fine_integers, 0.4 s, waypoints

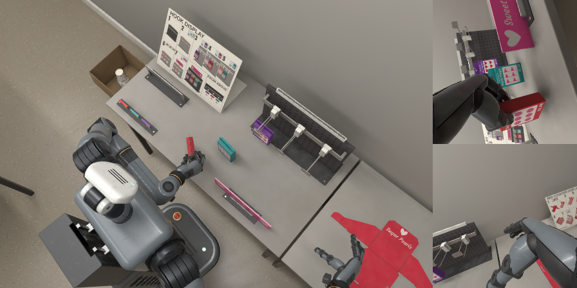R 480 -473 360, 32 71 -63, 91 -42 -2, 96, tips 17 -13 122, 29 106 123, 6 107 125, -18 107 121. L 356 133 118, 46 72 -52, -84 54 0, 22, tips 16 -25 124, 25 -63 126, 6 -64 124, -14 -43 56. Base. Camera 176 -340 1584, 19 29 -94, 76 -65 -5
48023,-47264,36005,-20897,-13177,-9800,9600,1686,-1273,12193,2906,10598,12349,560,10701,12461,-1797,10681,12108,35631,13263,11842,-10445,19097,5798,2166,1585,-2544,12362,2493,-6301,12556,560,-6419,12420,-1358,-4298,5613,0,0,0

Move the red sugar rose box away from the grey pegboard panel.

48031,-47247,36012,-20897,-13178,-9800,9600,1682,-1267,12195,2905,10594,12350,560,10697,12462,-1797,10676,12109,35460,12799,10032,-10622,19429,5434,674,1949,-5091,11562,2395,-4718,12038,560,-5434,11954,-1338,-4307,5615,6,3,-1
